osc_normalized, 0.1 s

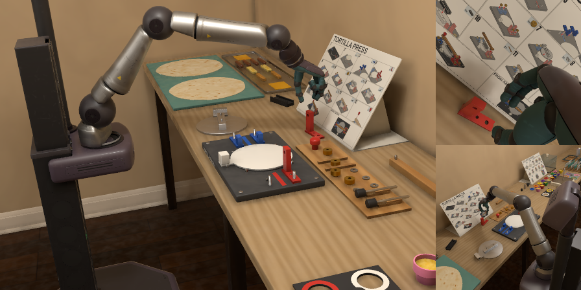R 709 -175 134, 0 0 -100, 99 13 0, 34, tips 16 22 124, 23 71 126, 6 71 125, -10 40 66, -22 39 60. Base. Camera 34 -1705 682, 22 90 -39, 96 -26 -7

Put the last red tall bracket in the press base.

[0.007, 0.010, 0.002, 0.000, 0.000, 0.000, 0.28, 0.000, 0.000, 0.000, 0.000, 0.000, 0.000, 0.000, 0.000, 0.000, 0.000, 0.000, 0.000, 0.000, 0.000, 0.000, 0.000, 0.000, 0.000]
